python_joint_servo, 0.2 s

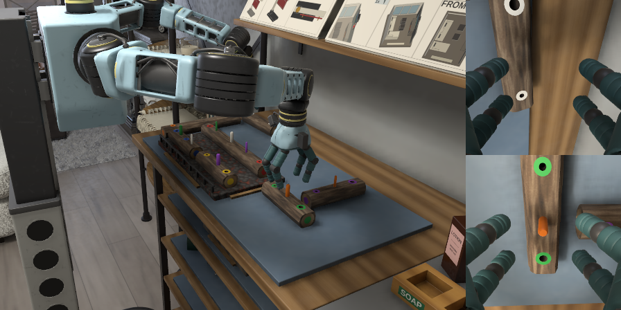R joints 102 67 -114 112 -90 76 -139, 436 -295 99, 0 0 -100, 100 5 0, 52, tips 18 -34 131, 19 34 131, -19 34 131, -19 -34 131. L joints 99 40 -112 88 -106 59 64, 618 208 121, 43 4 -90, 89 13 44, 56, tips 19 37 131, 19 -36 131, -19 -36 131, -19 36 131. Torso joints 745. Base. Camera -53 -1084 572, 37 83 -41, 92 -40 1
right.servo_j([1.785, 1.178, -1.984, 1.958, -1.577, 1.333, -2.432])
right.gripper.move(0.052)
right.move_thumb(0.018, -0.034, 0.131)
right.move_index(0.019, 0.034, 0.131)
right.move_middle(-0.019, 0.034, 0.131)
right.move_ring(-0.019, -0.034, 0.131)
left.servo_j([1.732, 0.697, -1.955, 1.544, -1.843, 1.036, 1.111])
left.gripper.move(0.056)
left.move_thumb(0.019, 0.037, 0.131)
left.move_index(0.019, -0.036, 0.131)
left.move_middle(-0.019, -0.036, 0.131)
left.move_ring(-0.019, 0.036, 0.131)
torso.move(0.745)
base.move(0.000, 0.000, 0.000)

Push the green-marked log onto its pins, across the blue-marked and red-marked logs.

right.servo_j([1.719, 1.145, -2.014, 1.926, -1.626, 1.259, -2.419])
right.move_thumb(0.018, -0.034, 0.130)
right.move_index(0.019, 0.035, 0.131)
right.move_ring(-0.019, -0.034, 0.132)
left.servo_j([1.731, 0.696, -1.955, 1.543, -1.843, 1.036, 1.110])
